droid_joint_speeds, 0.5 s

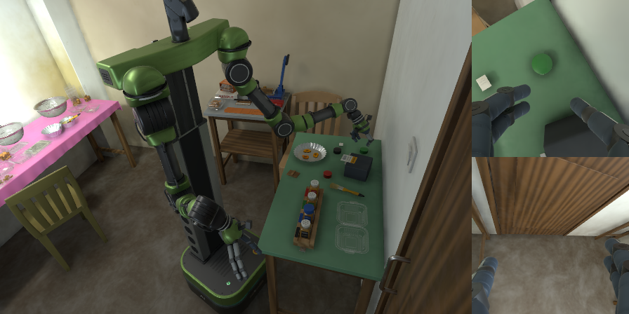R joints 20 0 129 37 -112 51, 524 -299 242, 69 -13 -72, 27 -87 41, 126, tips 0 -75 146, 12 74 147, -12 74 147. L joints 51 25 77 32 -72 105, 503 684 114, 8 30 -95, 96 -28 -1, 48, tips 0 33 145, 12 -32 147, -12 -32 147. Torso joints 657. Base. Camera 919 -687 1091, -57 56 -61, 76 64 -11

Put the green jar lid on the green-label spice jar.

[0.00, 0.00, 0.00, 0.00, 0.00, 0.00, 0.00, 0.000, 0.000, 0.000, 0.000, 0.000, 0.000, 0.000, 0.000, 0.000, 0.01, 0.14, -0.52, -0.09, 0.52, 0.17, 0.62, 0.000, 0.000, 0.000, 0.000, 0.000, 0.000, 0.000, 0.000, 0.000, 0.000, 0.000, 0.000, 0.000]
